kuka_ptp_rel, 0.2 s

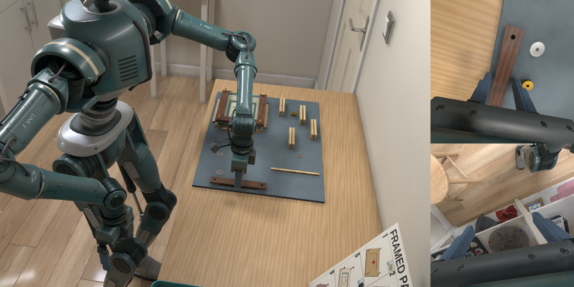R joints 71 86 -123 129 -130 54 -123, 222 -352 16, 0 -1 -100, 1 100 -1, 110. L joints 75 13 -106 82 -102 69 -95, 444 20 34, 0 0 -100, -21 98 0, 41. Torso joints 459. Base. Camera 702 -1020 1003, -25 75 -61, 94 34 4

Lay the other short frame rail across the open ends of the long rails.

L: PTP_REL {A1 -0.75, A2 -0.39, A3 -0.35, A4 -1.03, A5 -0.39, A6 -0.69, A7 -0.33}
